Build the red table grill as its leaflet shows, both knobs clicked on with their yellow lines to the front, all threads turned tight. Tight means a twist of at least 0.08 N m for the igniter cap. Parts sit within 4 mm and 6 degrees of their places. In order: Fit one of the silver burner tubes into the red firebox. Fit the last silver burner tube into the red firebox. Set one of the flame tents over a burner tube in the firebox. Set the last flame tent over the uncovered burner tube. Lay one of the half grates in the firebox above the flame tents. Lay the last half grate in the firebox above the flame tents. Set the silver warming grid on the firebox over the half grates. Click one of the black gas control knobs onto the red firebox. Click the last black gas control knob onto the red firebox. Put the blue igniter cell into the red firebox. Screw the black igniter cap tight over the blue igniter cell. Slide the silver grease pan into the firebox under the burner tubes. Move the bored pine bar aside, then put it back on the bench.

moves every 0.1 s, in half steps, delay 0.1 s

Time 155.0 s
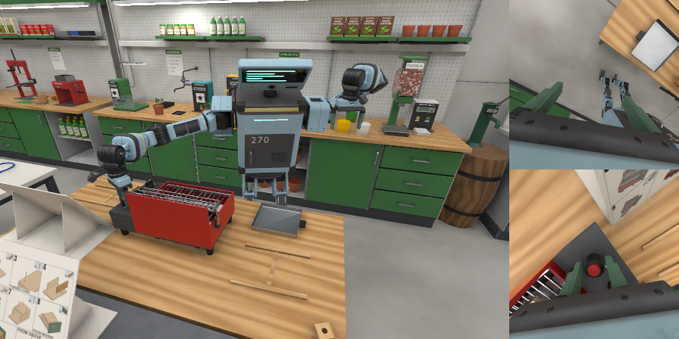C528 R369653467501600501419500558040e386607542 L603592527500600500400500493110e651550585

R500500500500474500500
hold
hold
hold
R501500498500550500500
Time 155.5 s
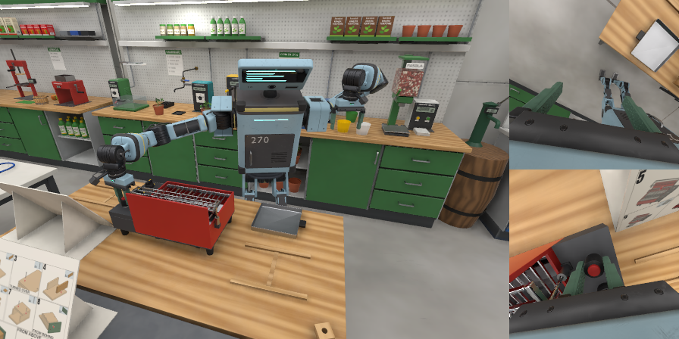C528 R369653467501600501408500540032e386607542 L603592527500600500400500493110e651550585

R501500498499600502500
R501500498499618502500
R501500498502618501500
R501500498502620501500
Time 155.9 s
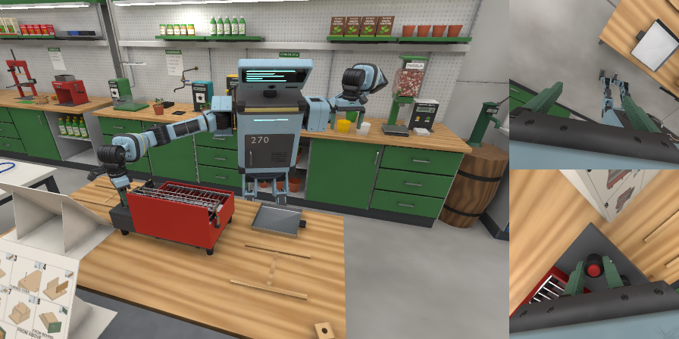C528 R369653467501600501445500584032e386607542 L603592527500600500400500493110e651550585

R501500498501620503500
R500500500501618503500
R501500498502618501500
R501500498502620501500
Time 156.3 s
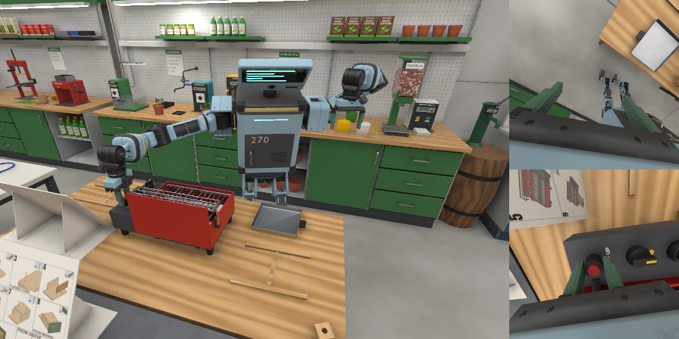C528 R369653467501600501531499595032e386608542 L603592527500600500400500493110e651550585

R501500498502620501500
R501500498502620501500
R501500498500618500500
R501500498499618502500
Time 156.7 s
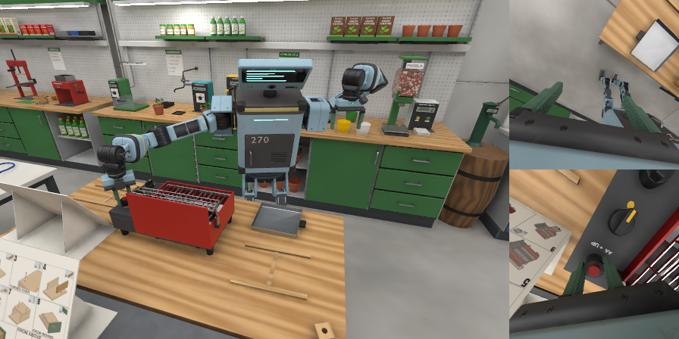C528 R369653467501600501593499536032e387609541 L603592527500600500400500493110e651550585

R501500498501620503500
R501500498502620501500
R501500498501620503500
R501500498501618503500
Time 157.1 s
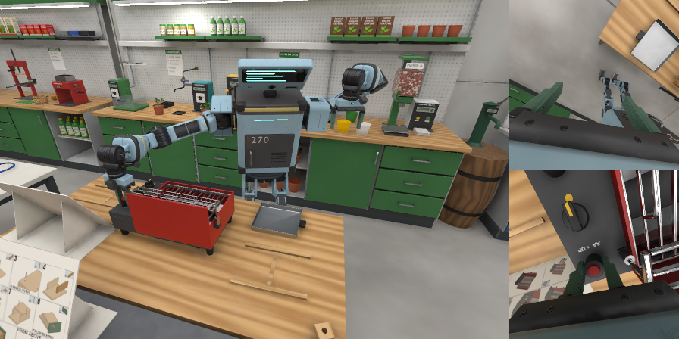C528 R369653467501600501586500450032e387610541 L603592527500600500400500493110e651550585

R501500498501618503500
R501500498502618501500
R501500498502620501500
R501500498502620501500
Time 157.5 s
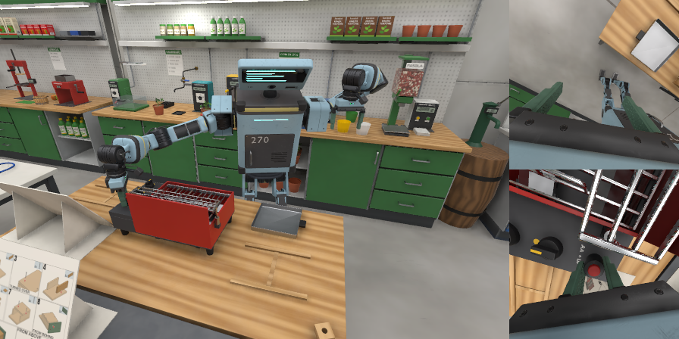C528 R369653467501600501516501401032e387611541 L603592527500600500400500493110e651550585

R501500498502618501500
R501500498502618501500
R501500498502620501500
R501500498502620501500
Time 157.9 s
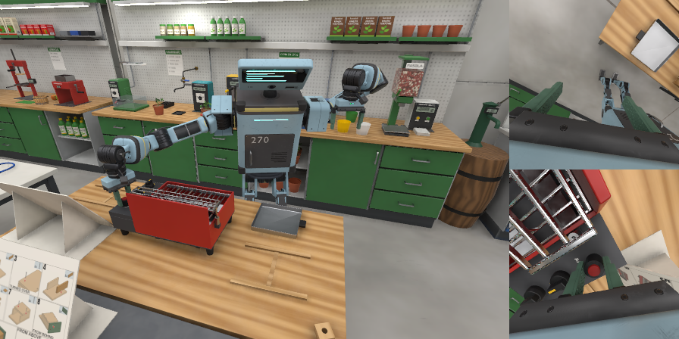C528 R369653468501600501433501426032e388612541 L603592527500600500400500493110e651550585

R501500498502612501510
R501500498500570500508
R500500500500526500500
hold
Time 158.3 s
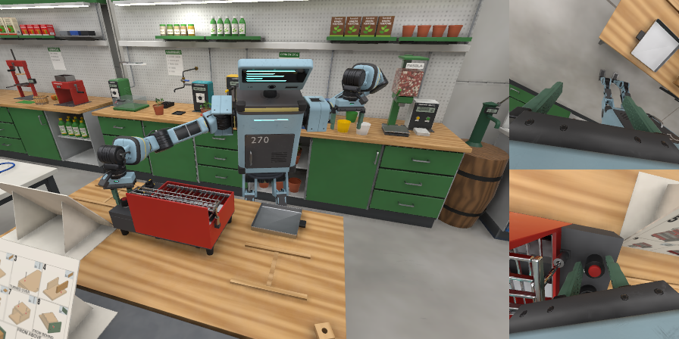C528 R369653467501600501400501491041e388613540 L604592527500600500400500493110e651550585

R499498502500492500500
R500500500500454500500
R500500500500414500500
R500500500500394500500
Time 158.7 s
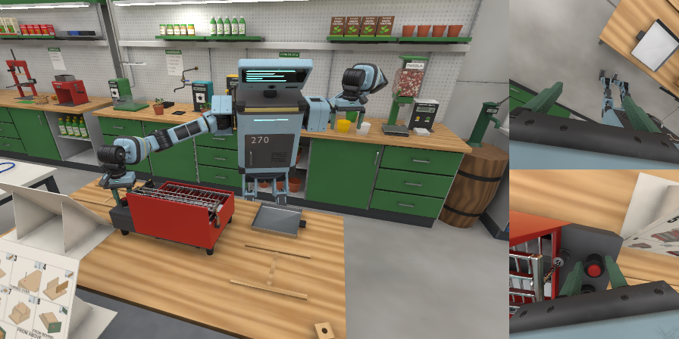C528 R369653467501600501402501479040e388613540 L603592527500600500400500493110e651550585

R500500500500390500500
R500500500501390498500
R500500500499392497500
R500500500498392499500
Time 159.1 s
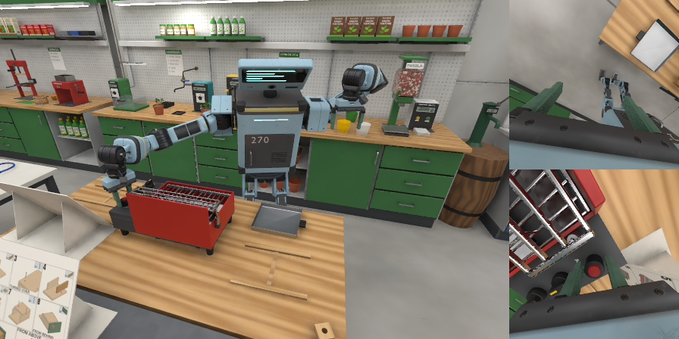C528 R369653467501600501447501415040e388612540 L603592527500600500400500493110e651550585

R500500500498390499500
R500500500500392500500
R500500500500392500500
R500500500500392500500
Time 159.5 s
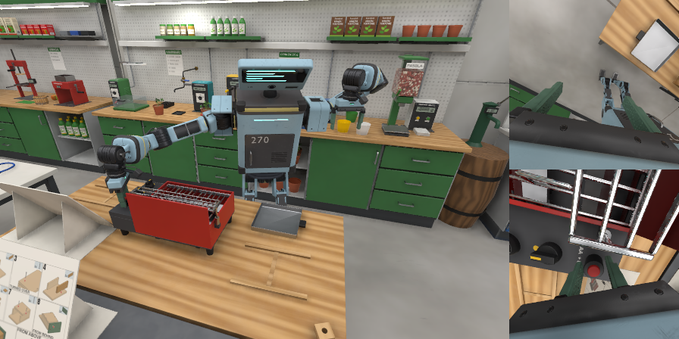C528 R369653467501600501526501403040e387611541 L603592527500600500400500493110e651550585

R500500500498390499500
R500500500499390497500
R500500500500392500500
R500500500500392500500
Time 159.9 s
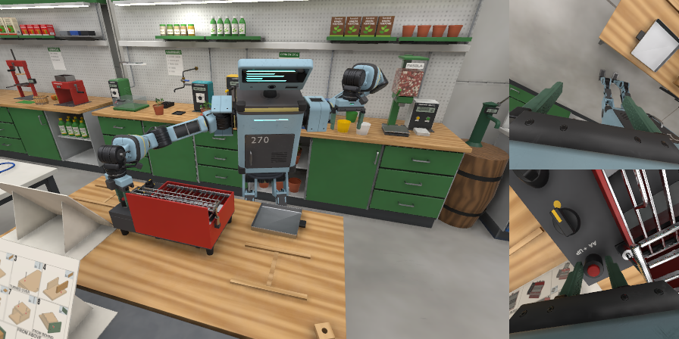C528 R369653467501600501588500453040e387610541 L603592527500600500400500493110e651550585

R500500500500398500486
R500500500499436497500
hold
R502500501500498500500
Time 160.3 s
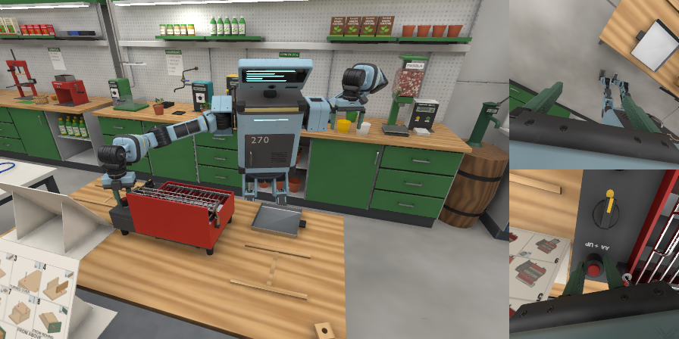C528 R369653467501600501598499518032e387609541 L603592527500600500400500493110e651550585

R502500501500506500500
R502500501500532500500
R502500501500560500500
R502500501500574500500
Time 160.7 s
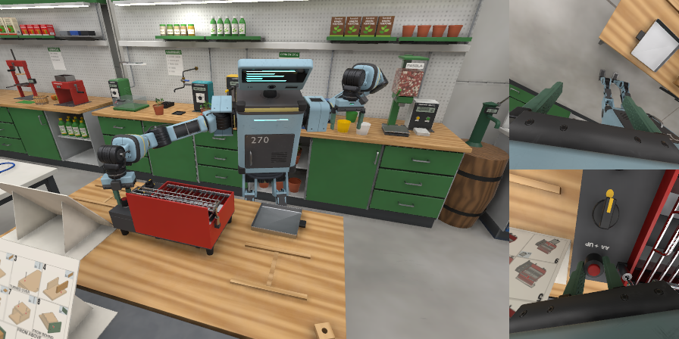C528 R369653467501600501600499510032e386609541 L603592527500600500400500493110e651550585

R502500501502576501500
R502500501502578501500
R502500501500578500500
R502500501502578501500
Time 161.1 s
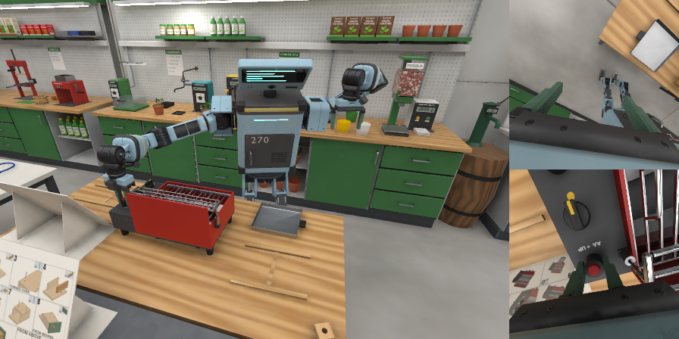C528 R369653467501600501590500456032e387610541 L603592527500600500400500493110e651550585

R502500501502578501500
R503500499502576501500
R503500499502576501500
R503500499502578501500
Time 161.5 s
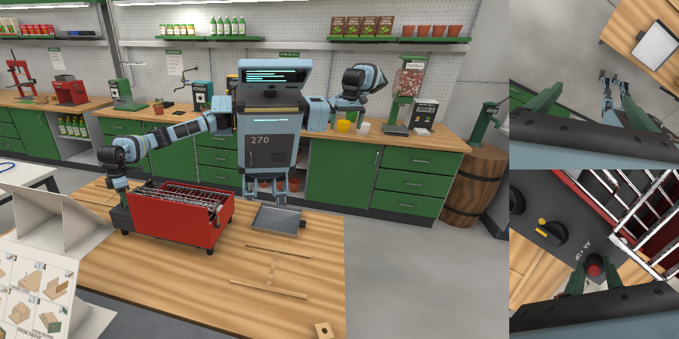C528 R369653467501600501552500415032e387610541 L603592527500600500400500493110e651550585

R503500499502578501500
R503500499502576501500
R503500499502576501500
R503500499502578501500
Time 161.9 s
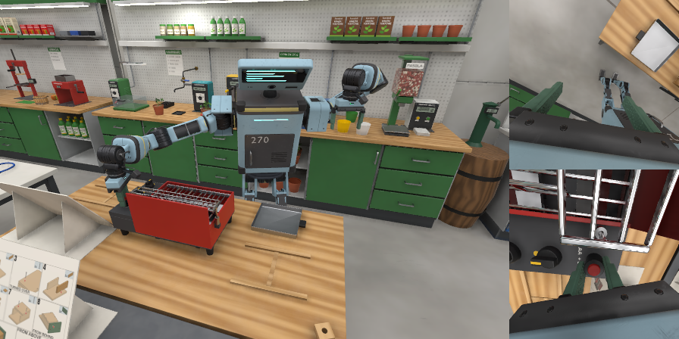C528 R369653467501600501498501400032e387611541 L603592527500600500400500493110e651550585

R503500499502578501500
R503500499502578501500
R504500498500572500500
R504500498500546500500
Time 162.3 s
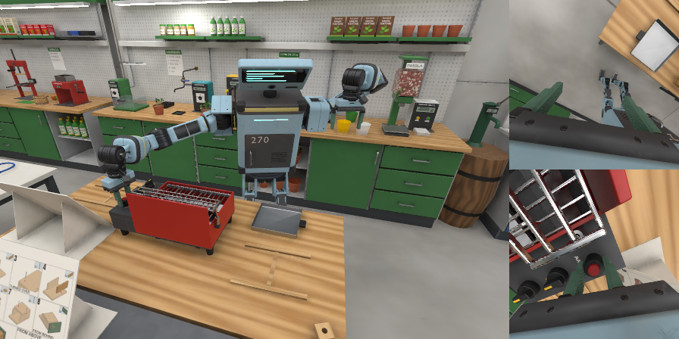C528 R369653468500600501444501417032e387612541 L603592527500600500400500493110e651550585

R501500498
hold
hold
R500500500501504498512
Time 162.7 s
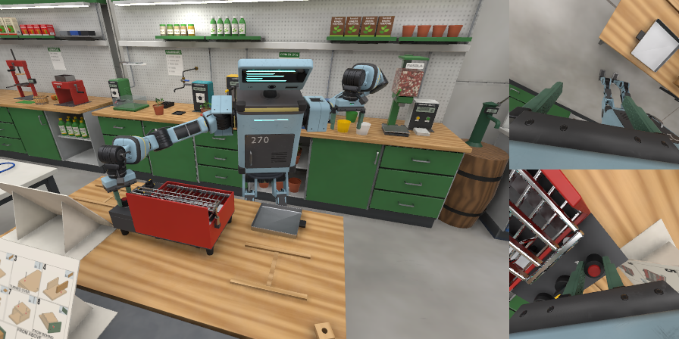C528 R369653467500600501430501429032e387612541 L603592527500600500400500493110e651550585

hold
R500500500500502500500
hold
R500500500
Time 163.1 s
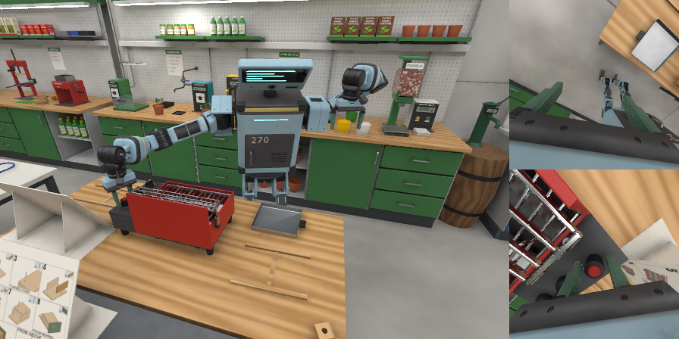C528 R369653467501600501429501430044e388612541 L603592527500600500400500493110e651550585

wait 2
R500490500
R500476500
R500460500500498500500
R498446499500496500500
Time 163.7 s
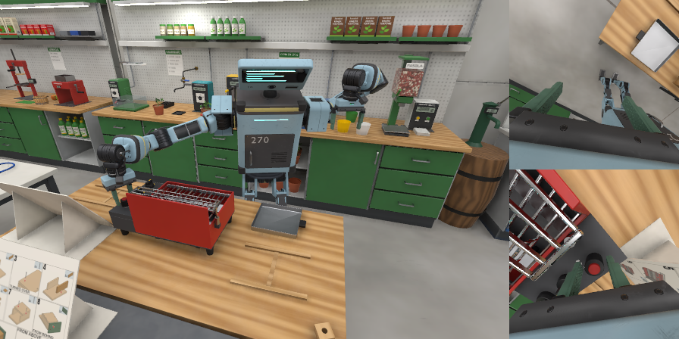C528 R369651467501600501428501430044e388611540 L603592527500600500400500493110e651550585

R496426495500486500500
R496414492500476500500
R495414489499470502500
R494426491499470502500
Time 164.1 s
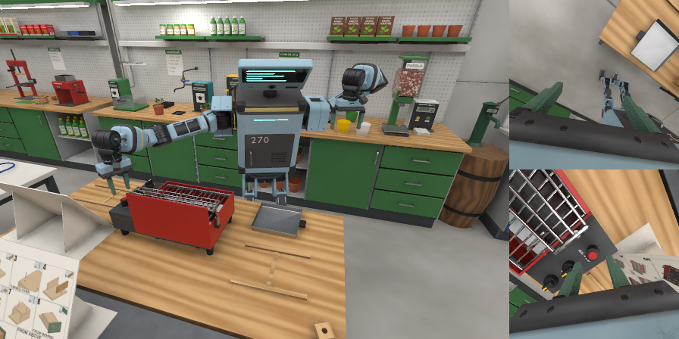C528 R368636466501600501436501423044e389605536 L603592527500600500400500493110e651550585

R496446492499478502500
R498468496500486500500
R498486499
hold
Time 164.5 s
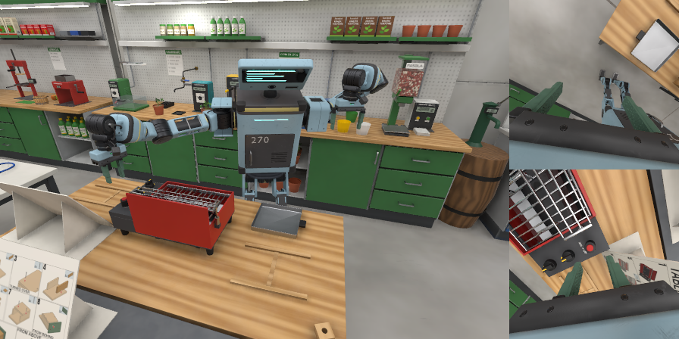C528 R368624465500600500450500413044e392598532 L604592527500600500400500493110e651550585

R500500500499500502500
hold
hold
hold
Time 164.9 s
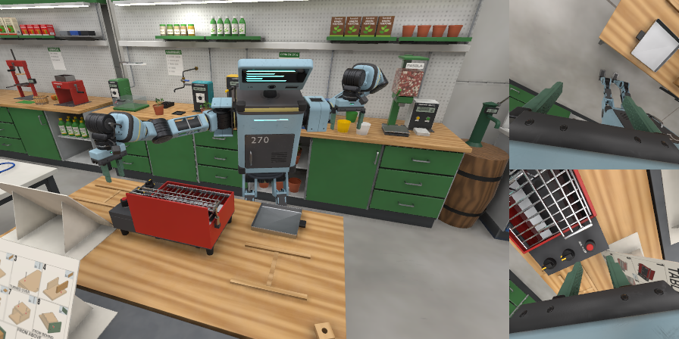C528 R368623465500600500451500413044e392598532 L603592527500600500400500493110e651550585

hold
L503500499501496503500
L506500499500492507500
L511500498498490511500e513516513
L514502497498486513500e514520519
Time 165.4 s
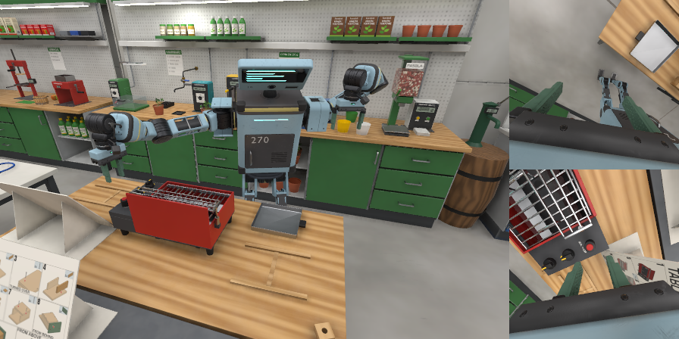C528 R368623465500600500451500413044e392598532 L604592526498600500401498490110e652551586

L515502496498482518500e516526518
L516504494498480521500e521534519
L519502494499478523500e523538523
L520506492501476527500e524546519
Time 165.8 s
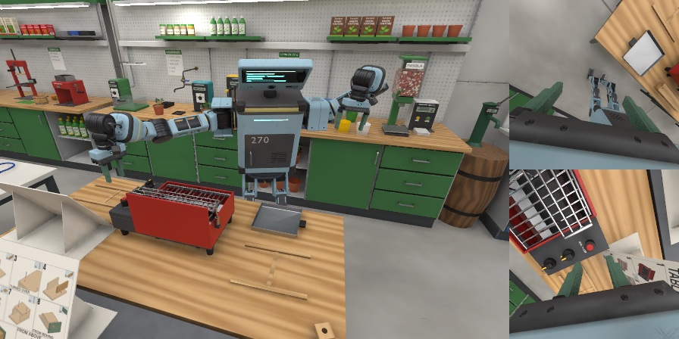C528 R368623465500600500451500413044e392598532 L607592526485599497404485478110e656557590

L518508491500474532500e524552519
L516510487502472536500e524558519
L516512484503472538500e523564513
L511514481505474539500e523572506
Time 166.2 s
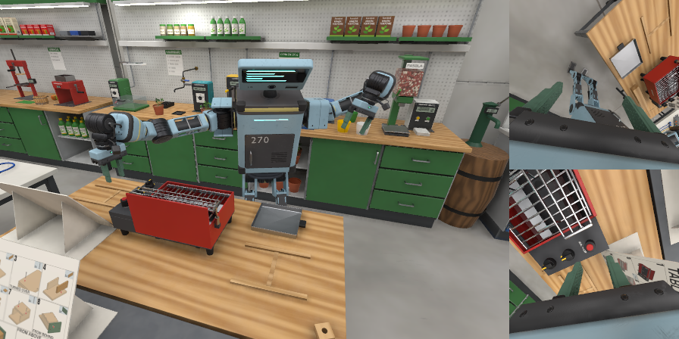C528 R368623465500600500451500413044e392598532 L611594524464593493416464460110e661568594

L506514477506476541500e520576499
L500518471511476544500e517580490
L494520467512480547500e511584481
L485518461515484546500e509582477
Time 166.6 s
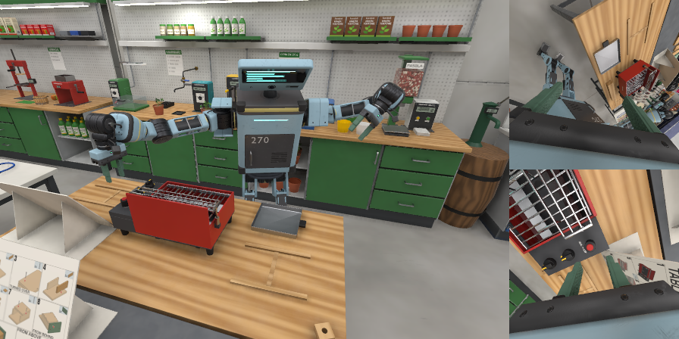C528 R368623465500600500451500413044e392598532 L613598519438578488440444443110e665584594

Re500498500 L475520459517486546500e505580460
R498500499 L467522453520490542500e497580452
L457516449520494538500e491566446
L448536445527496535500e485568434
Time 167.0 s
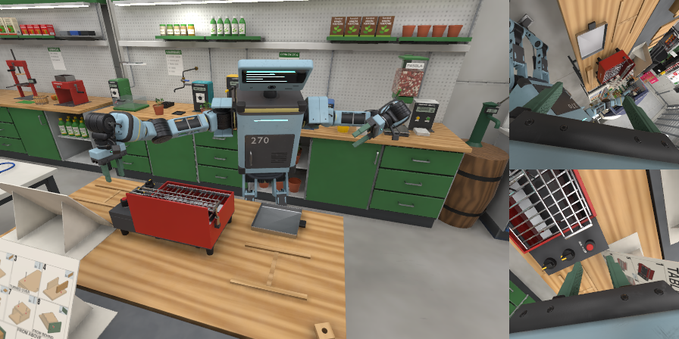C528 R367622465500600499451499413044e392597532 L608601510417554488467435431110e666601586

L443534442527496528500e480556433
L438542441526498518500e477544431
L435558443528498509500e472538430
L433568445528498502500e470530434
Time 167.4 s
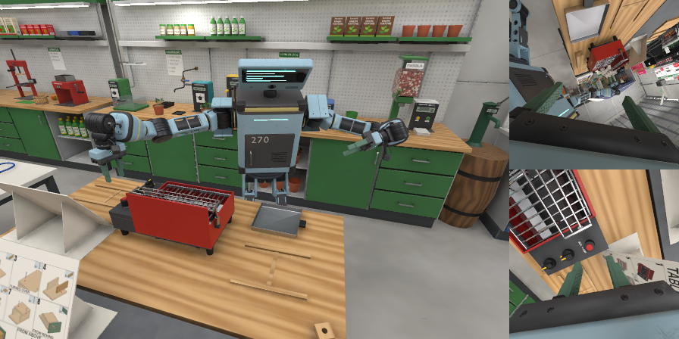C528 R367623465500600500451500413044e392597532 L596610497407537496482445418110e662614571

L434576448527498496500e469520435
L435590453525498488500e468518440
L439594461524498482500e468514444
L442594468522498479500e468508447
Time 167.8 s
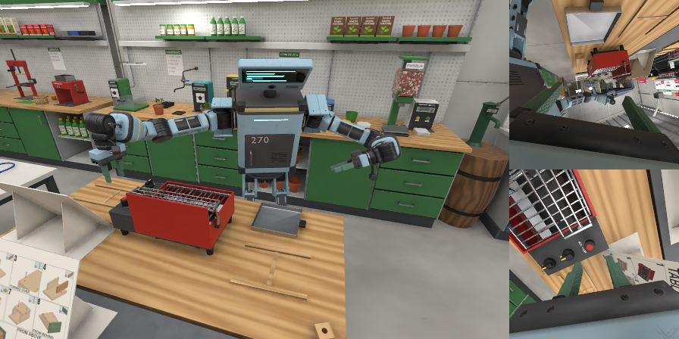C528 R367623465500600500451500413044e392598532 L581626486408539503481464409110e655620556

L446594473519498476500e466504450
L453588477514498476500e467500453
L457582481511500473500e467496456
L463582487511500473500e469496457
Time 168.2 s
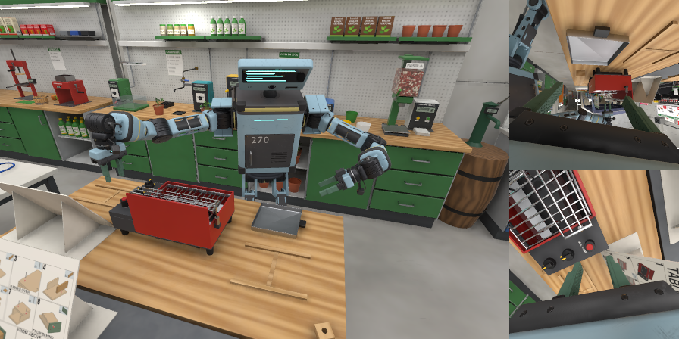C528 R367623465500600499451499413044e392597532 L569646480416553509478481404110e648621545

L469572489508500474500e471492461
L476566489505500475500e472490466
L482560490504500476500e473490469
L486552493503500478500e475490473
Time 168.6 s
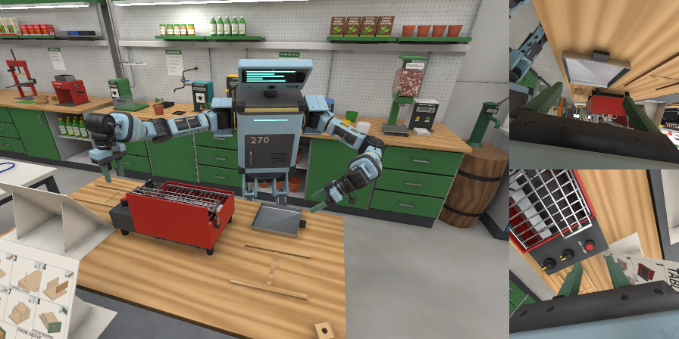C528 R367623465500600500451500413044e392598532 L562662477428568514474492404110e641620536

L492546494502500479500e479492478
L493536495501500481500e482492480
L496530495500500486500e485492483
L498524496499502487500e487492487
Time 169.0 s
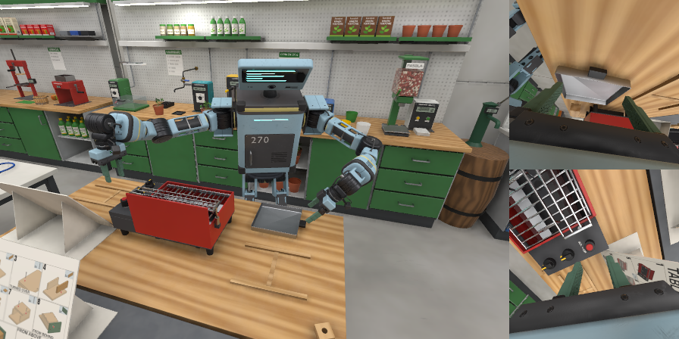C528 R367623465500600500451500413044e392597532 L560672475439578515474498404110e636618531

L501518496500500490500e490494490
L499510497499500494500
hold
L500502500
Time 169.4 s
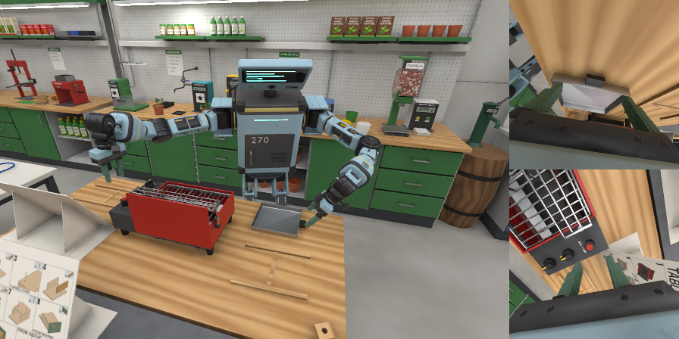C528 R367623465500600500451500413044e392597532 L559676475445582515473499404110e634617529

hold
hold
L497508501
L493514503501500498500
L489524505
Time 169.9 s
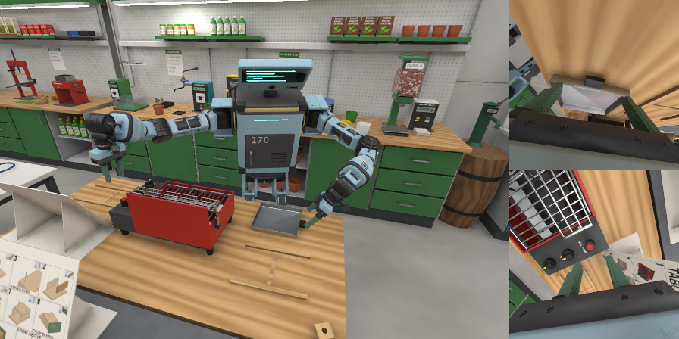C528 R367623465500600500451500413044e392597532 L559678475445582515473499404110e633617529

L487532505501502498500
L484536506
L485532504500500500500
L488526504
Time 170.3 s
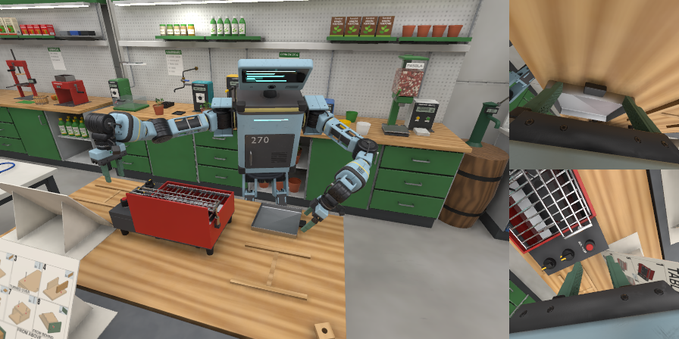C528 R367623465500600500451500413044e392598532 L556684476446583516472501404110e631620528

L491516503
L494508501
hold
hold
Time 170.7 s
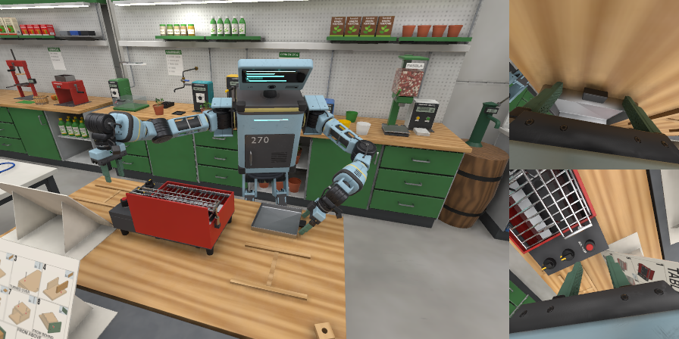C528 R367623465500600500451500413044e392597532 L554688476446583516472500404110e629622527

L500500500500500500460
L500500500500500500460
L500500500500500500460
L500500500500500500460
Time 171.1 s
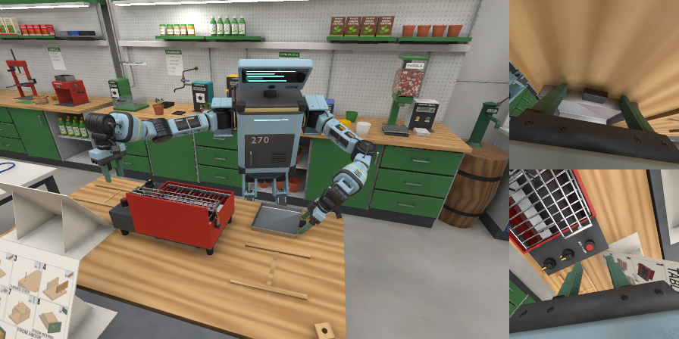C528 R367623465500600500451500413044e392597532 L554688476446583516472501404087e629622527

L500500500500500500460
L500500500500500500460
hold
hold
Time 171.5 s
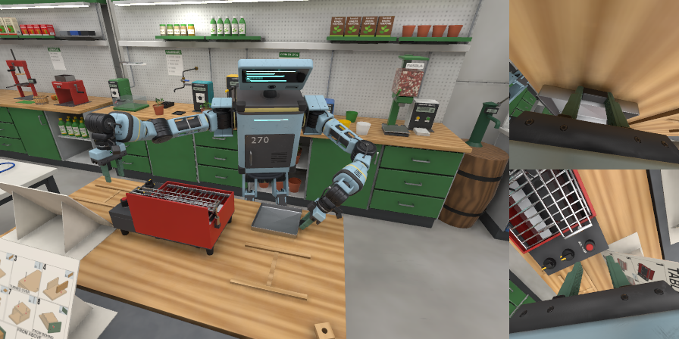C528 R367623465500600500451500413044e392597532 L554688476446583516472501404039e629622527

hold
hold
R504504491500494500534 L500486500
R510510478500486500500 L499472504
R521516461500472500500 L490458525
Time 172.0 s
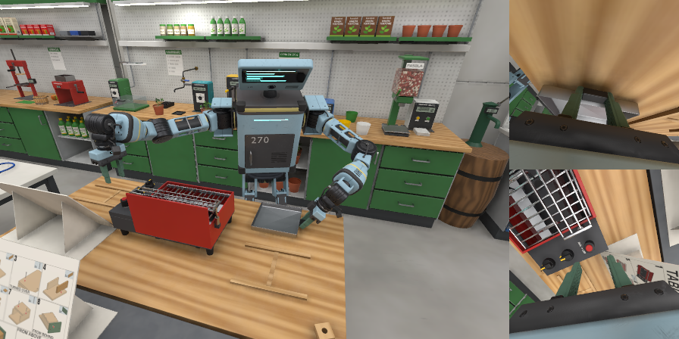C528 R368624463500600500454500411055e392597532 L554686476446583516472501404039e629622527

R530520448500458500500 L481448553
R546516444500448500500 L474440574502500504500
R558508447500442500500 L469434588e537466520
R568498454499438502500 L467434594
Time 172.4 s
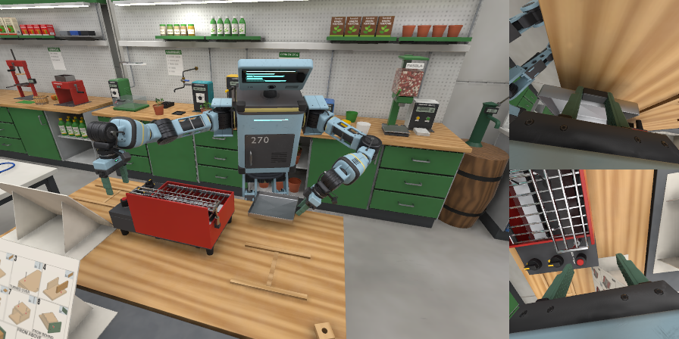C528 R376627453501600500485500401078e400595523 L550675488446583516473500404039e636617530

R571488464499438502500 L467436594
R569480477500444500500 L468440587
R563476490500454500500 L471448575
R548480497500468500500 L481464553
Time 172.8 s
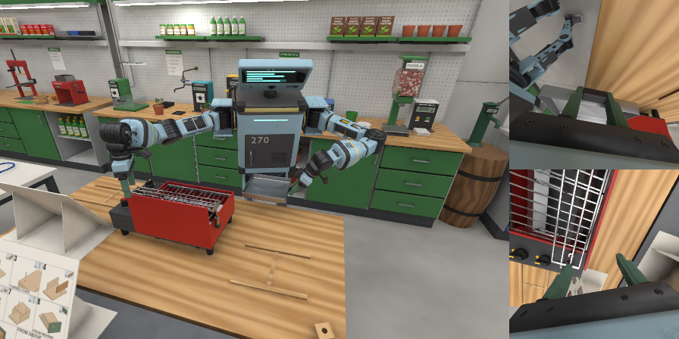C528 R391624446500600500528500404078e407594518 L543662507446583515473500404039e641610534

R529488500500480500500 L489478531
R514494500 L495490514
L497496505
hold
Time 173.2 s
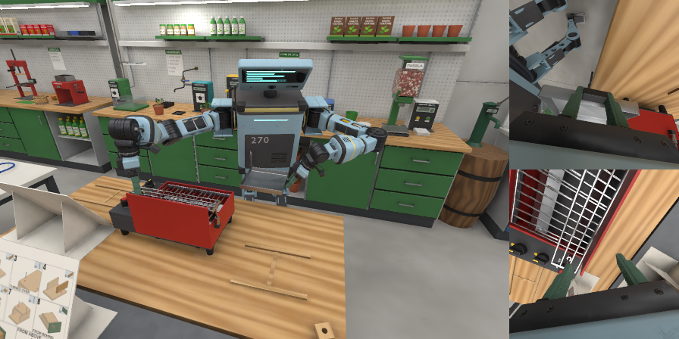C528 R397622446500600500540500408078e407595518 L541658513446583516473500404039e642608534

R500500500500500500500
B499500499
B494496491
B483491475
B471485458
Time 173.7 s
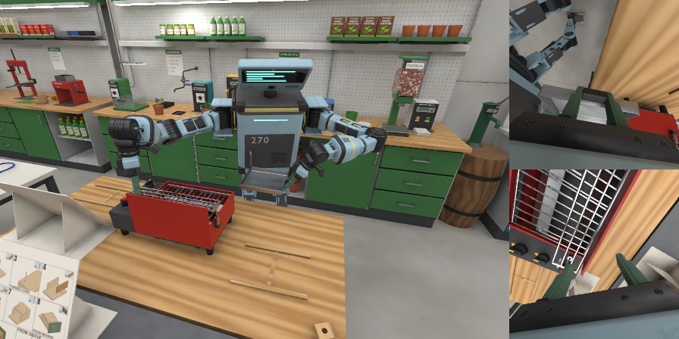C528 R396622447500600500540500408078e406594519 L540658513446583516472501404039e641608534

B460480445
R493496510 B454477437
L499498504 B452476434
B455477436
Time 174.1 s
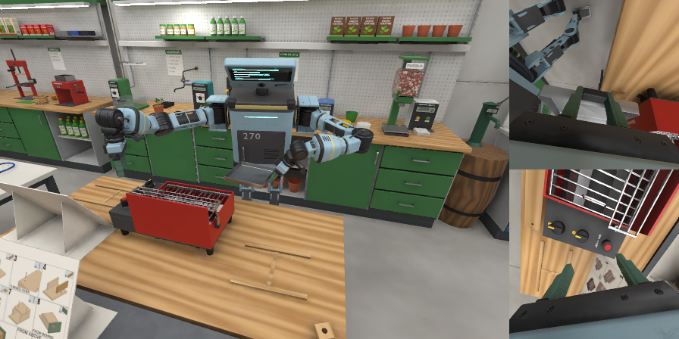C528 R365622484500600500525500403078e387594553 L518658527449583524458501409039e622608531

B461480443
B470485456
B481490472
hold
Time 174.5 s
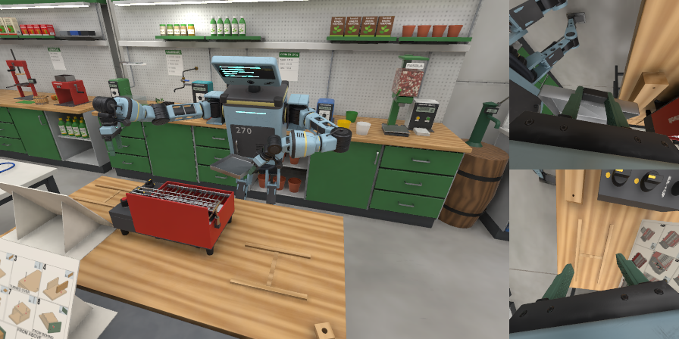C528 R338622530500600499508499400078e372594593 L497657546454583532443500418039e600608532

hold
hold
hold
hold
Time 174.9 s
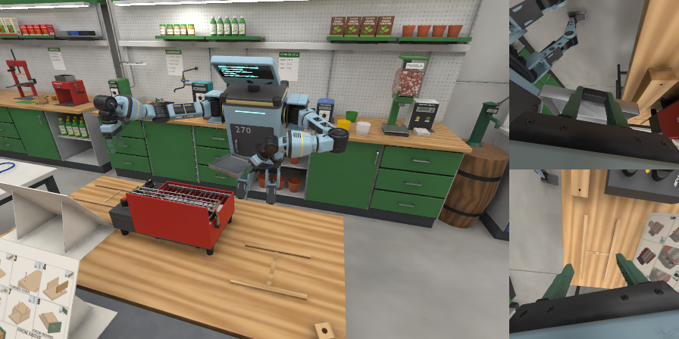C528 R337622533500600500506500400078e371594597 L496658547455583533441501419039e598608532

hold
hold
hold
hold
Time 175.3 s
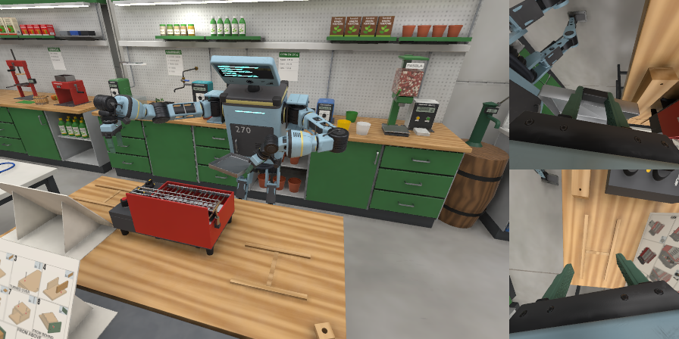C528 R337622534500600500506500400078e371594597 L495658547455583533441500419039e598608532

hold
R505510496500492500500
R514522490500480500500
R528538483500462500500
